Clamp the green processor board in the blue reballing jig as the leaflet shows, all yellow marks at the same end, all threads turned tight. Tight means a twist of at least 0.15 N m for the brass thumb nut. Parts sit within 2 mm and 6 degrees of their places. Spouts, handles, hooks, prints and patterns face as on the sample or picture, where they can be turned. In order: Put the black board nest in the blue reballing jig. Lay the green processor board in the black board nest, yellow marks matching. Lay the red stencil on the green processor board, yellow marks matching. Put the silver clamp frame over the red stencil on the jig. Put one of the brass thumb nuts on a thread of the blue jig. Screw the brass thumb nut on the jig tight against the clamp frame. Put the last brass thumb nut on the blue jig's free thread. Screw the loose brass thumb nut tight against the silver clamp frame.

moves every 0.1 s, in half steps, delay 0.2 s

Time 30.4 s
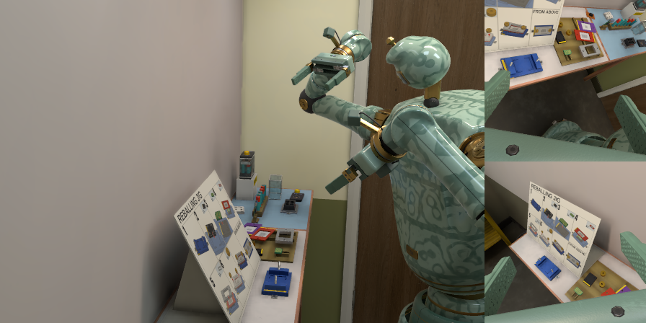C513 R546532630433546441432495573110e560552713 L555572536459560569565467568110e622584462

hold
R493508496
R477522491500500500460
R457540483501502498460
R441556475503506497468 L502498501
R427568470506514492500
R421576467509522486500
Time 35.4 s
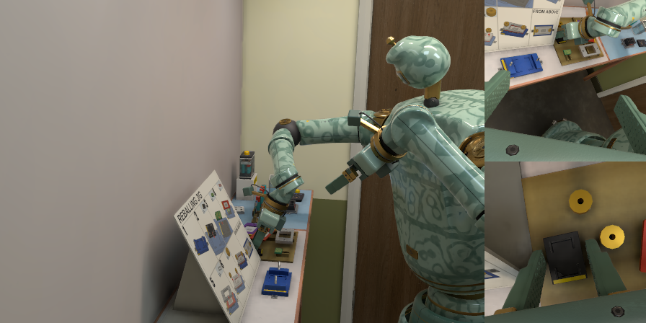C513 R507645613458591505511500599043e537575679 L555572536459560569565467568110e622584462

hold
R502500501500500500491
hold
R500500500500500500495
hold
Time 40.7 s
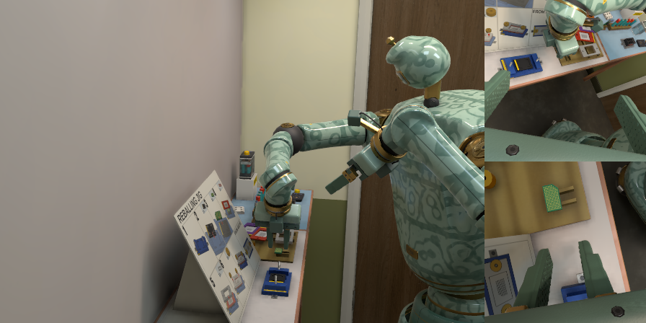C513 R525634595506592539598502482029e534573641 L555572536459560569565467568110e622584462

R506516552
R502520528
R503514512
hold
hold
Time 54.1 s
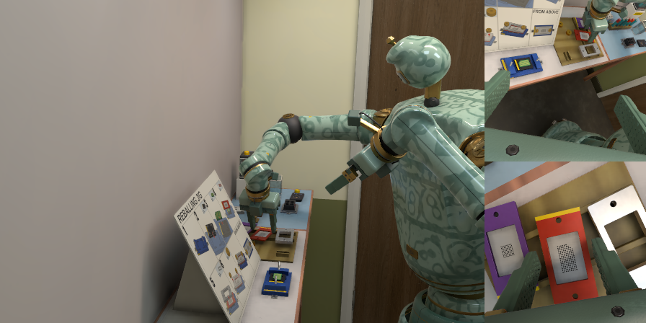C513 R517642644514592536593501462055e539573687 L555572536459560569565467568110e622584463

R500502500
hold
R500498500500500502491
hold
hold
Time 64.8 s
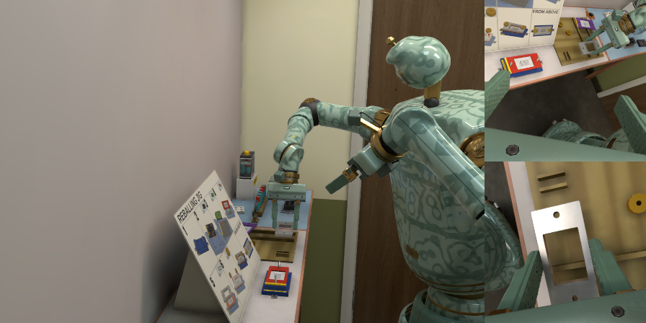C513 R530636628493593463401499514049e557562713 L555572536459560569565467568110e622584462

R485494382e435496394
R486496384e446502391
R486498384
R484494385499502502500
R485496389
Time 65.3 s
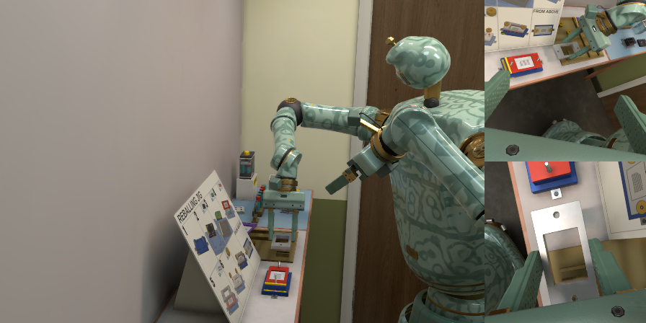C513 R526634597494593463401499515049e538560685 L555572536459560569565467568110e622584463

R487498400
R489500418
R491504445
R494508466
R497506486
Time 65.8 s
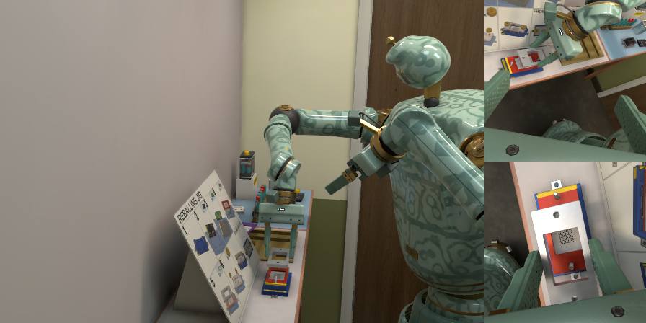C513 R522633568493593463401499516049e532563658 L555572536459560569565467568110e622584463

hold
hold
hold
hold
R500502500
R500506500
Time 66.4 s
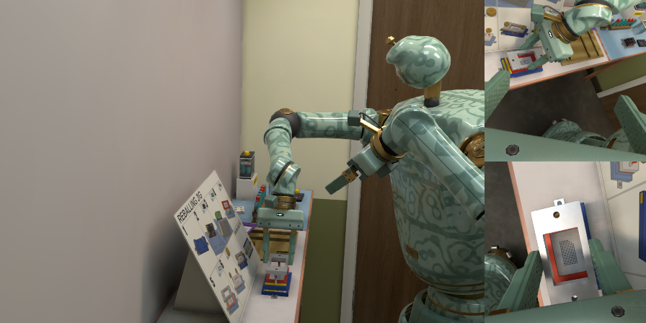C513 R521635564493593463401498516049e532564653 L555572536459560569565467568110e622584463

R500508502498500500500
R500508502
R500508500
R502510500
R502510500
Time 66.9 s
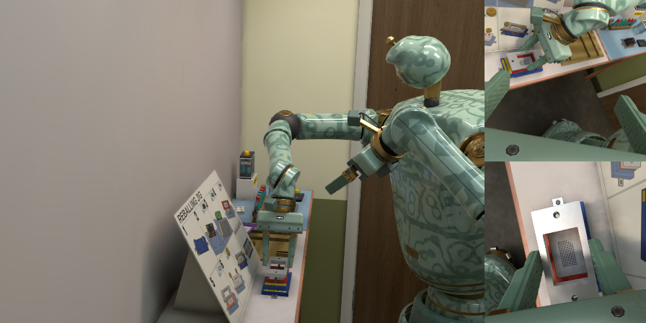C513 R521637564492592462401498516049e532566654 L555572536459560569565467568110e622584463

R502510501
R500508502
R500510500
R500508500
hold
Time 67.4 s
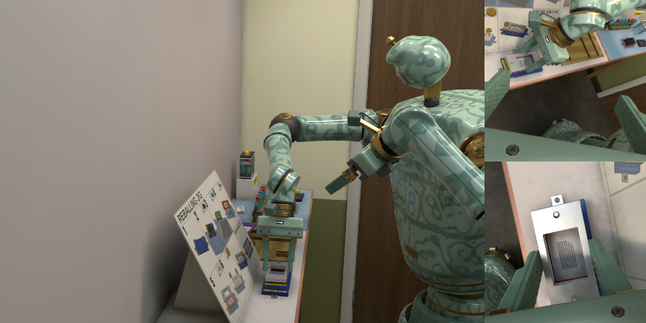C513 R521640564492592462401498516049e532567653 L555572536459560569565467568110e622584463

hold
R502500500500500500510
R502500500500500500509
R500500500
hold
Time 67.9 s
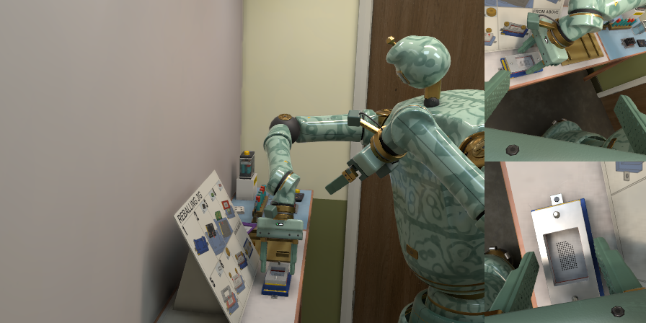C513 R521641564493592463401499516059e532568653 L555572536459560569565467568110e622584463

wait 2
R501480504
R503462512500498500476
R507460541504480499500
R513470573508458500500
R514482587513436501500
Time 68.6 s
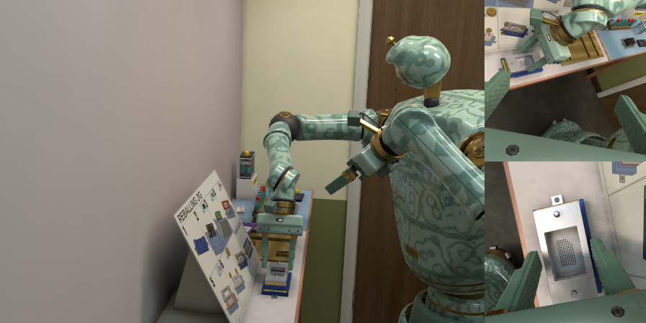C513 R521637565493592462401499516037e532566654 L555572536459560569565467568110e622584463

R515494591515418501500
R513502591517410504500
R509502592516408507500
R501502592514406509500
R491502592513406511500
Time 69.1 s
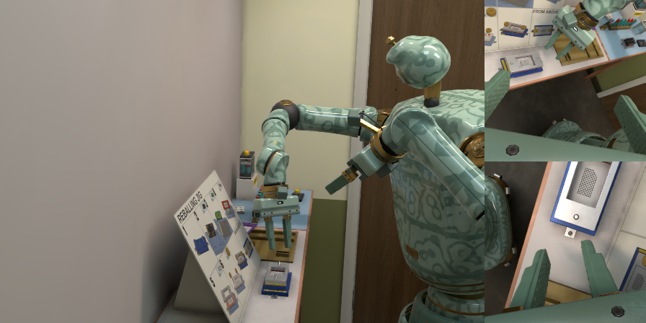C513 R525633587510596475411498455034e533559668 L555572536459560569565467568110e622584463

R475502588509408514500
R461502581508408517500e511468522
R449504573506410517500
R441504565502412518500
R443514556499430515500
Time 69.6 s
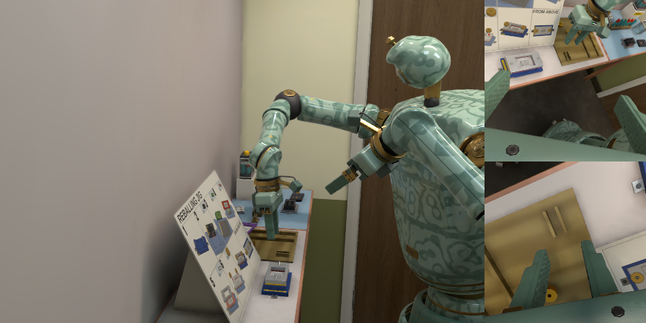C513 R520634611509599496477498403034e536551676 L555572536459560569565467568110e622584463

R451524546498450511500
R472530529499472506500
R490530510500488502500
R499518502
R500506500
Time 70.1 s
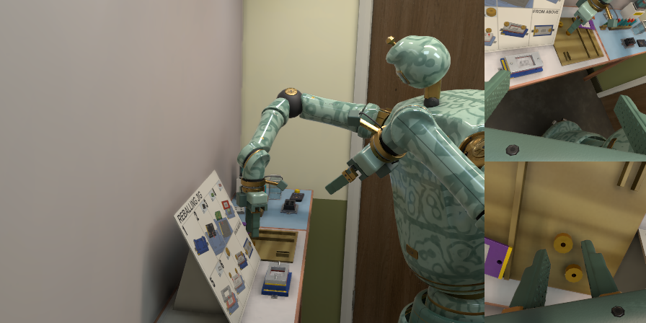C513 R507639625499600499534499406034e538552682 L555572536459560569565467568110e622584463

hold
hold
R502510500
R502522500
R502524500
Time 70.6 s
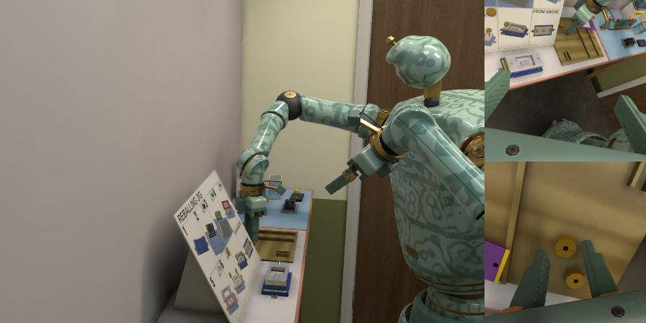C513 R507641625499600499535500406034e538553682 L555572536459560569565467568110e622584463

R500518500
R502510500
hold
hold
R500498500500500500485
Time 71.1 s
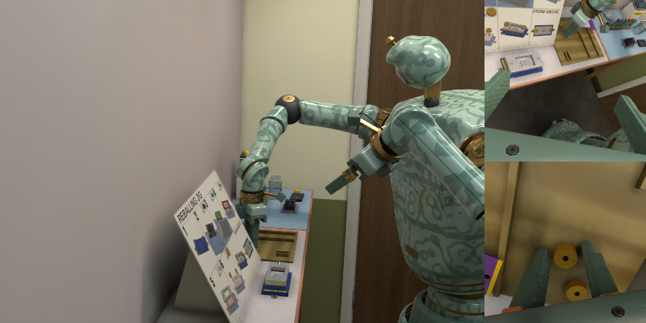C513 R507647625499600500535500406034e537557681 L555572536459560569565467568110e622584463

hold
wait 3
R502498500500500500496
hold
hold
R500478502
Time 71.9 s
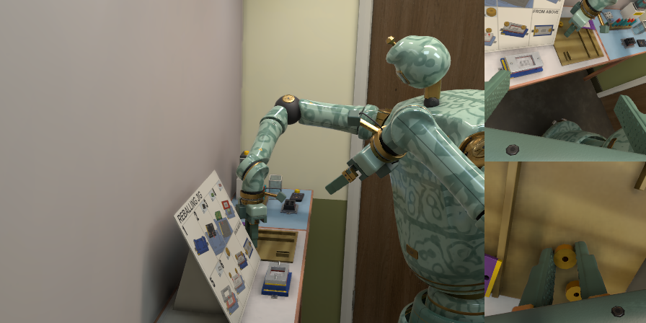C513 R507647625499600500535500406022e537557680 L555572536459560569565467568110e622584463

R503456497
R517440478500498500500
R534436453500494500500
R548454425500490500500
R554478403500488500500
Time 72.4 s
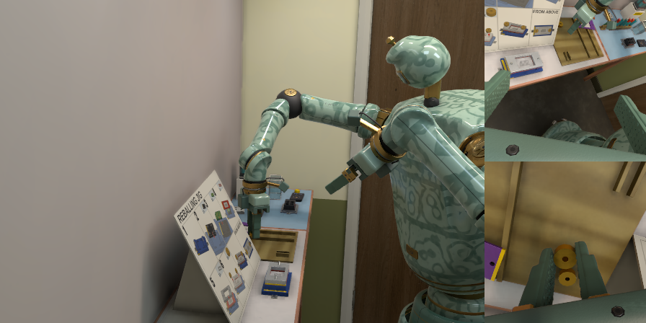C513 R509637621499600499536500407022e538552681 L555572536459560569565467568110e622584463

R544492389500486500500
R529496385500486500500
R516498381500486500500
R507498377498486500500
R501498379498486500500
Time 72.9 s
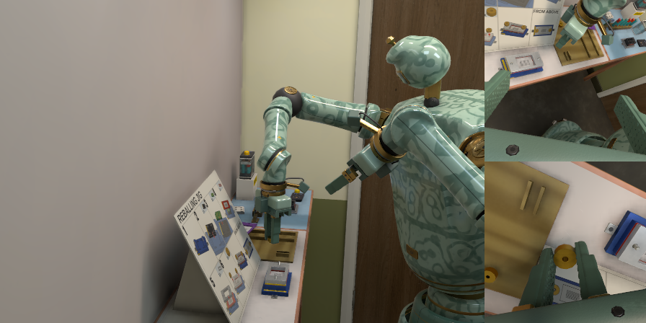C513 R520632593499600500547501412022e534549661 L555572536459560569565467568110e622584463

R499500381498486500500
R500502395498490500500
R498504412499494502500
R498506437499496502500
R498510464
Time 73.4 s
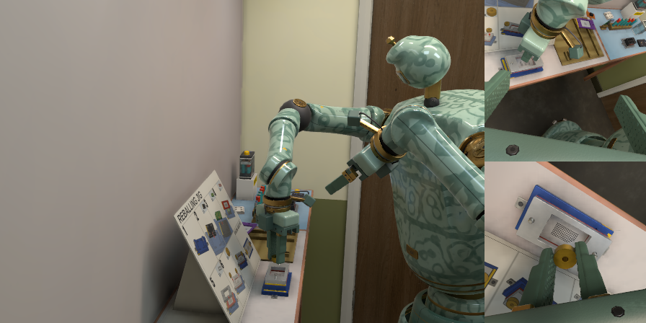C513 R521632562500600500557500418022e537554630 L555572536459560569565467568110e622584463

R496508484
hold
R500498500
hold
hold
R498502500
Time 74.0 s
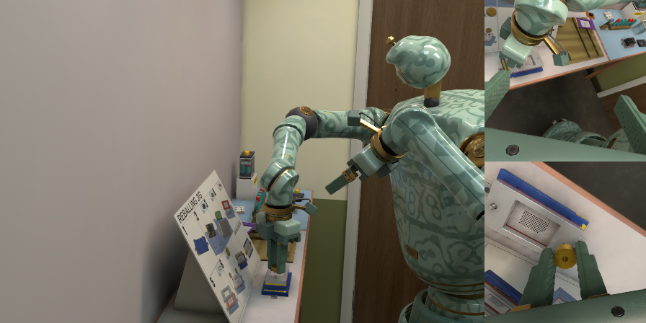C513 R520634554499600500558500418022e540558621 L555572536459560569565467568110e622584463

R498508500
R500510502
R500510502
R500510500
R502510500
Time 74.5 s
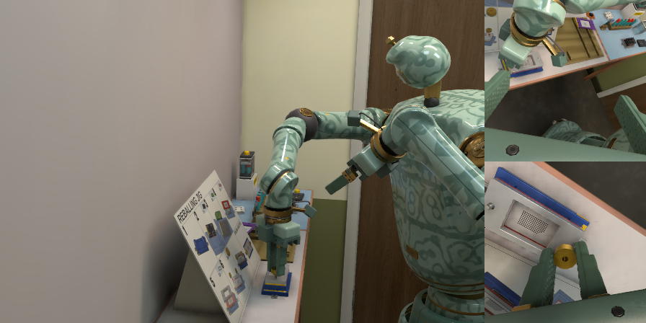C513 R520636554499600500558500418022e540559620 L555572536459560569565467568110e622584463

R502508500
hold
R500498500
hold
hold
hold
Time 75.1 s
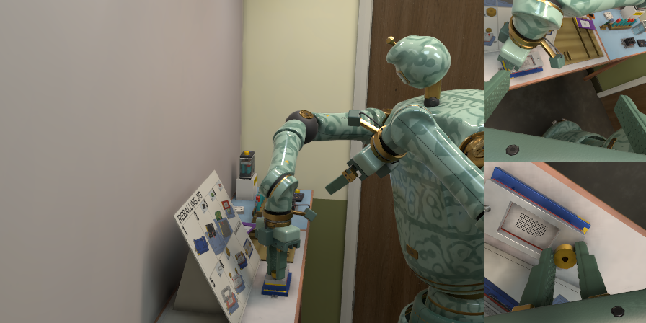C513 R520638554499600500558500418022e541561620 L555572536459560569565467568110e622584463

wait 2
R500498500498528500500
R500498500498560500500
R500498500500586500500
R500498500500602500500
R500498500498610500500
R500498500500612500500
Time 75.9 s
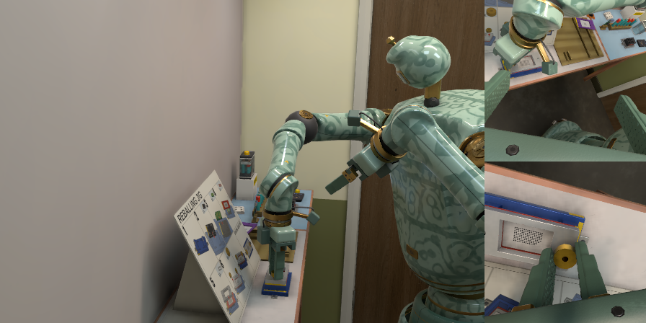C513 R520638554499600500521500402022e540561620 L555572536459560569565467568110e622584463

R500498500500612500500
R500498500500612500500
R500498500500612500500
R500498500500612500500
R500498500500612500500
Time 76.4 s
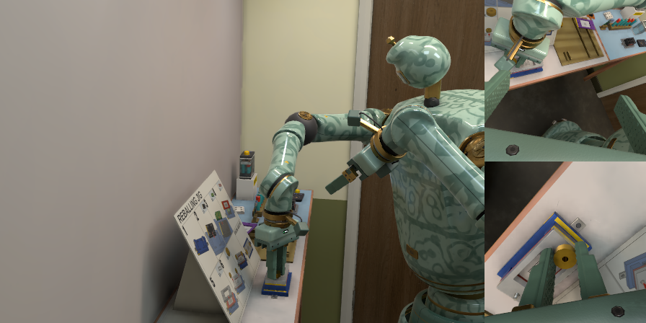C513 R520638554499600500425499434022e540562620 L555572536459560569565467568110e622584463

R500498500500612500500
R500498500500612500500
R500498500500612500500
R500498500500612500500
R500498500500612500500
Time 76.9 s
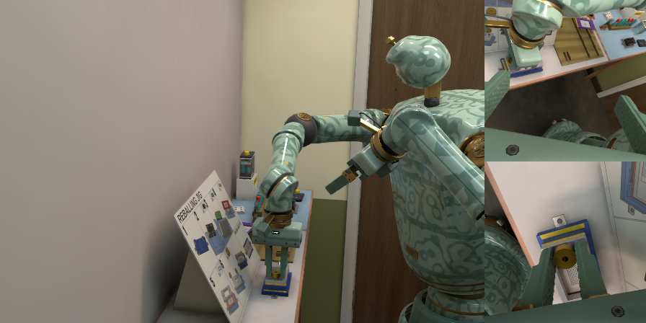C513 R520638554499600500406499533022e540563621 L555572536459560569565467568110e622584463

R500498500500612500500
R500498500500610500500
R500498500500612500500
R500498500500608500500
R500498500500580500500
